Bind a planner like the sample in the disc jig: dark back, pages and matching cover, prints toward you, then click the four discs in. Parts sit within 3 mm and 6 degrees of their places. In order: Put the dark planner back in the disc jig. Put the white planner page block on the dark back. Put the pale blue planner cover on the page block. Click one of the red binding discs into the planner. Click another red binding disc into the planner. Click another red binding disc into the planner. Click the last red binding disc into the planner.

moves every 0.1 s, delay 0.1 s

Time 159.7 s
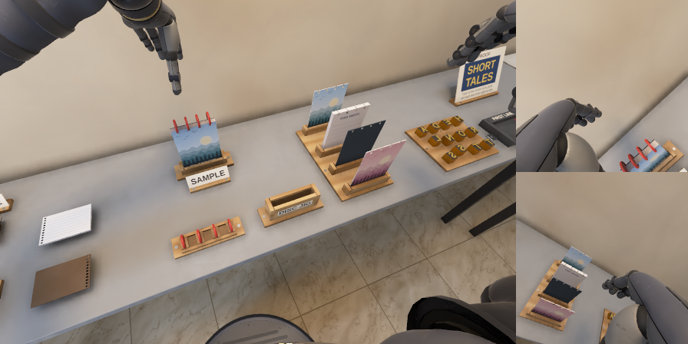C553 R583551325500600500480500598096t515488623i521606624m504606625r487607622l472604602e628513233 L462564354500600500520500402096t515512623i521394624m504394625r487393622l472396602e401542290

hold
B495500500
B484500500
B473500500
B473500500
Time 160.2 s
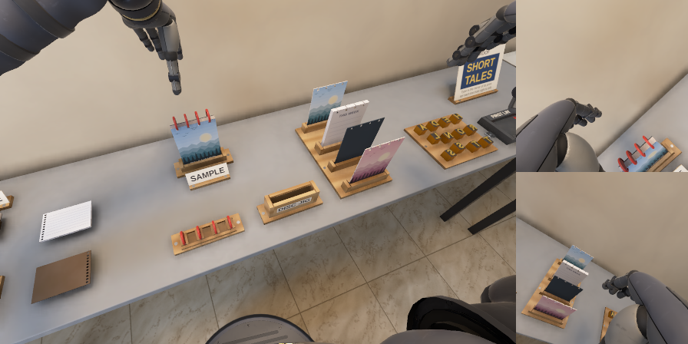C553 R583551325500600499480501598096t515488623i521606624m504606625r487607622l472604602e628513233 L462564354500600499520499402096t515512623i521394624m504394625r487393622l472396602e401542290

B484500500
hold
hold
hold
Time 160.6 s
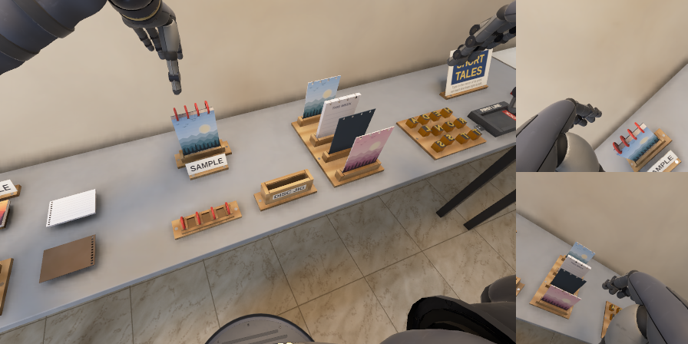C553 R583551326500600500480500598096t515488623i521606624m504606625r487607622l472604602e628513234 L462563354500600500520500402096t515512623i521394624m504394625r487393622l472396602e401542291

hold
hold
hold
hold
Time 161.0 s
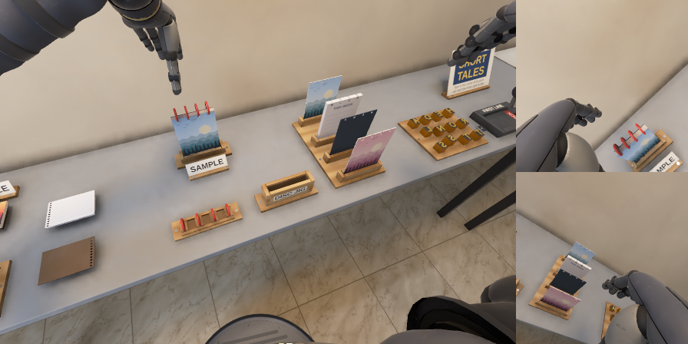C553 R583551326500600500480500598096t515488623i521606624m504606625r487607622l472604602e628513234 L462563354500600500520500402096t515512623i521394624m504394625r487393622l472396602e401542291

hold
hold
hold
hold
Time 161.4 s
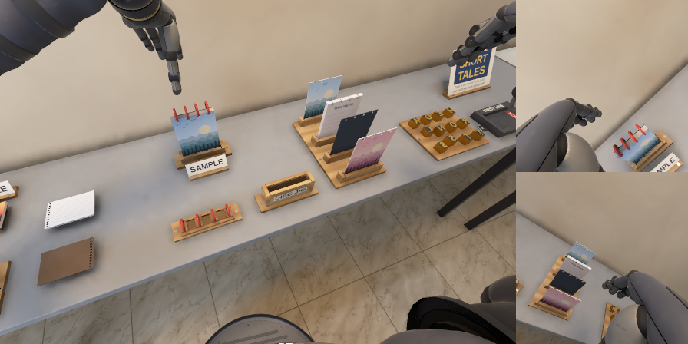C553 R583551325500600500480500598096t515488623i521606624m504606625r487607622l472604602e628513233 L462564354500600500520500402096t515512623i521394624m504394625r487393622l472396602e401542290

Ri501500500m501500500r500484501l500495502
Ri502500500r500456492l502471507
Rm502500500r502438465l506442491
Ri502500500r503452448l507441463
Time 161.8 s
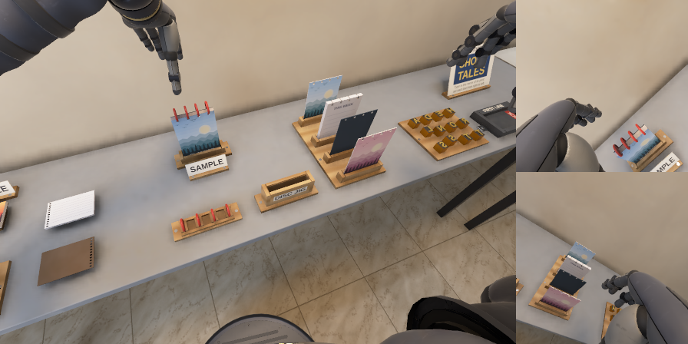C553 R583551325500600500480500598096t515488623i522605624m505606625r487575619l473586608e628513233 L462564354500600500520500402096t515512623i521394624m504394625r487393622l472396602e401542290

Rr503478457l505466455
Rr501496479l501492466
Rl500500489
Rr500500496l501500495
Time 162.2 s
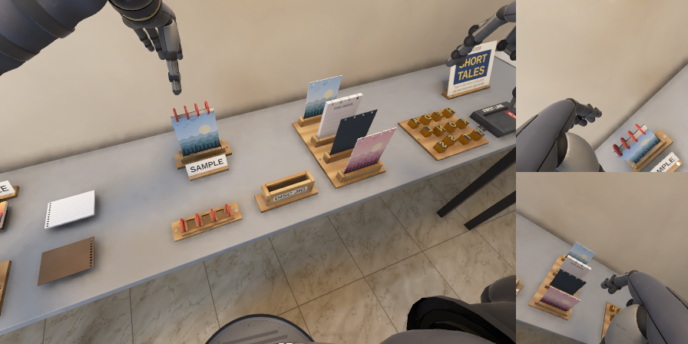C553 R583551325500600500480500598096t515488623i524605624m506606625r490540570l478539563e628513233 L462564354500600500520500402096t515512623i521394624m504394625r487393622l472396602e401542290

hold
Rr500500498 Li501500500r500516501l500505502
Rr500500499l500501499 Li502500500m501500500r500544493l502529507
Li502500500m502500500r502562465l506558491
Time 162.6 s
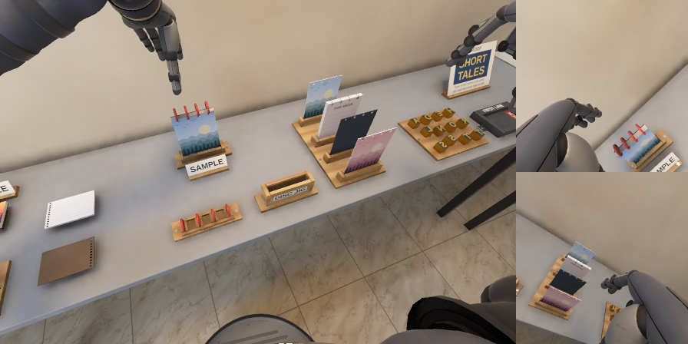C553 R583551325500600500480500598096t515488623i524605624m506606625r490540567l479539560e628513233 L462564354500600500520500402096t515512623i522394624m504394625r487402623l472399604e401542290

Lr503549448l507559464
Lr502521456l505534455
Li501500500r501504480l501508466
Ll500500488
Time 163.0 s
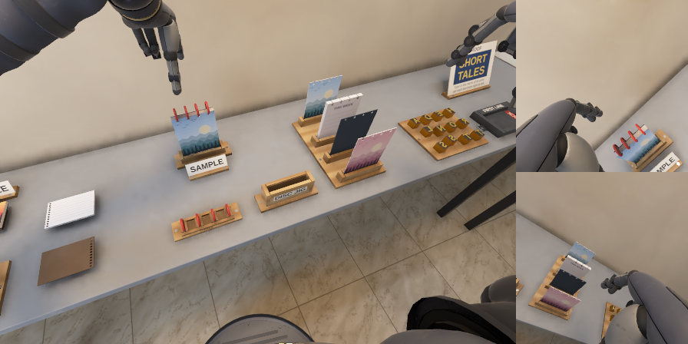C553 R583551325500600500480500598096t515488623i524605624m506606625r490540566l479539560e628513233 L462564354500600500520500402096t515512623i523394624m506394625r490460571l479462569e401542290

Rt500502501i500496501m500498500 Lt500498501i500504501m500502500r500500496l500499495
R498500504t500510501i500486501m500489500 L502505496500504500500t500489501i500514501m500511500
R495500508t500511501i500486501m500488500 L505511491500509500500t500489501i500515501m500512500
R491500517500499500500t500513501i500489500m500488500 L507517486500514500500t500487501i500511500m500512500
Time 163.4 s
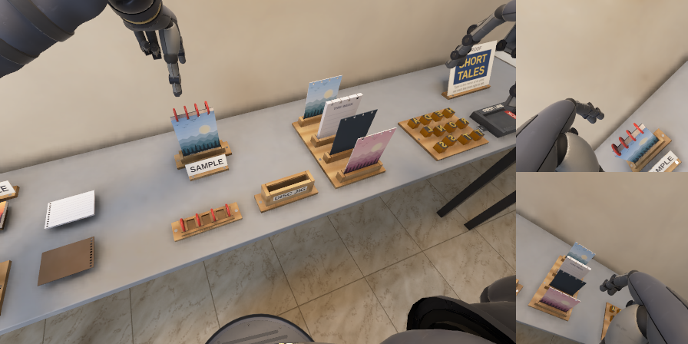C553 R582551327500600500480500598084t515496624i524593626m506597625r490540566l479539560e628513235 L463566352500600500513500401084t515503624i524407626m506403625r490460567l478461560e400544290

R486500525t500512500i500490500m500488500 L508521484500517500500t500488500i500511500m500512500
R483500532501498500500t500512500i500489500m500488500 L509523483500519500500t500488500i500511500m500512500
R481500536501497500500t500512500i500489500m500488500e489485536 L509523482500519500500t500488500i500511500m500512500
R480503536501496501500t500512500i500489500m500488500e486483535 L510523481500519500500t500489500i500512500m500512500
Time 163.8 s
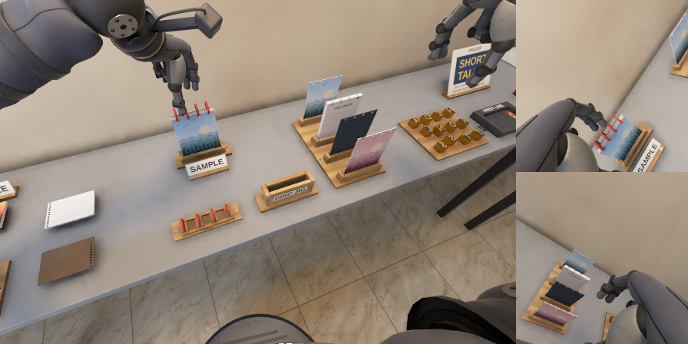C553 R576551338500600500478500598060t515509624i524582626m506585625r490540566l479539560e626510245 L467574346500600500490500401059t515491624i524419626m506415625r490460567l478460560e396549287

R481508534501497501500t500511500i500488500m500488500 L510523481499519499500t500490500i500512500m500512500
R483514531502497500500t500509500i500487500m500488500 L510523481499519499500t500491500i500513500m500512500
R486521527502497500500t500509500i500488500m500488500 L510523482500519500500t500490500i500512500m500512500
R489528521501497501500t500510500i500493500m500490500 L510523482500518500500t500490500i500506500m500511500
